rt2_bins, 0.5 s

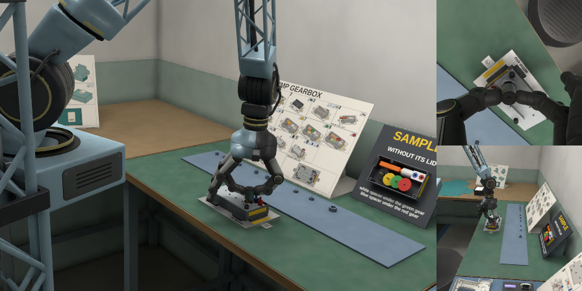R 532 -194 73, 1 2 -100, -52 86 1, 17, tips 0 -22 157, 30 95 176, 0 19 159, -30 95 176. Camera -465 -759 579, 79 53 -32, 57 -82 5

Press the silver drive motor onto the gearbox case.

0 128 128 124 128 128 128 251 128 128 128 128 128 128 128 128 128 128 128 128
